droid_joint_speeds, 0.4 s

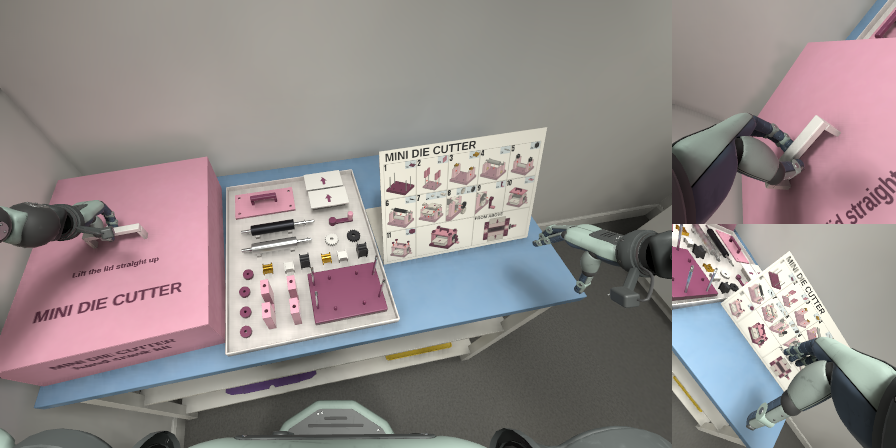R joints 144 105 55 121 75 2 -90, 386 -402 244, 0 -1 -100, 94 33 0, 81, tips 13 -11 103, 18 89 104, 3 90 105, -10 90 102. L joints 129 75 30 95 33 14 -64, 510 493 174, 4 6 -100, -97 -22 -5, 16, tips 14 -23 104, 18 -51 106, 9 -52 106, -8 -36 47. Torso joints 838. Base. Head 0 55. Camera 126 0 741, 58 0 -82, -1 -100 0

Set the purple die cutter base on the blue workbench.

[0.00, 0.00, 0.00, 0.00, 0.00, 0.00, 0.00, 0.00, 0.000, 0.000, 0.000, 0.000, 0.000, 0.000, 0.000, 0.000, 0.000, 0.000, 0.000, 0.000, 0.00, 0.00, 0.00, 0.00, 0.00, 0.00, 0.00, 0.54, -0.003, 0.018, -0.001, 0.005, -0.024, 0.000, -0.004, -0.025, -0.002, 0.000, 0.004, 0.017, 0.000, 0.000, 0.000, 0.000, 0.00, 0.00]
